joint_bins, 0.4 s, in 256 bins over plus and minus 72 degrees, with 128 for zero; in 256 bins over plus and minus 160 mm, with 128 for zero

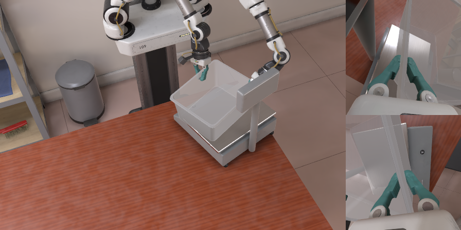R joints -73 32 -36 112 3 33 105, 402 61 255, 29 -12 -95, -87 -45 -21, 2. L joints 24 55 10 76 -134 -65 72, 572 190 257, 17 -74 -65, -91 -37 19, 2. Torso joints 729. Camera 1641 -392 1570, -63 16 -76, 33 94 -7

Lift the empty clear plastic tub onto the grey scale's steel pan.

124 146 132 107 135 137 144 0 130 146 123 101 122 110 126 0 128
